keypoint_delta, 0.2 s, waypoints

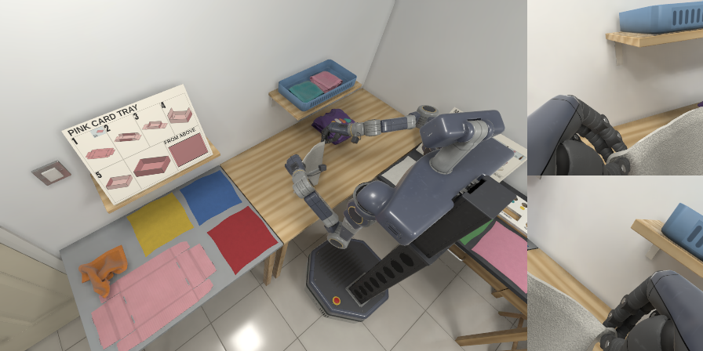R 328 971 912, -37 93 5, -76 -34 55, 0, tips 16 41 123, 20 55 127, 4 52 123, -12 48 122, -28 50 109. L 196 978 771, 33 76 56, 53 34 -78, 0, tips 17 -41 123, 21 -56 124, 4 -55 124, -13 -53 122, -27 -54 109. Base. Camera 1225, 2 81 58, 100 -2 0

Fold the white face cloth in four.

R492509507505502497505503497t500514494i499488495m500498499r500500500l500500500 L493508506503502497503503497t500489495i500508497m500501499r500500500l500500500 B500500500
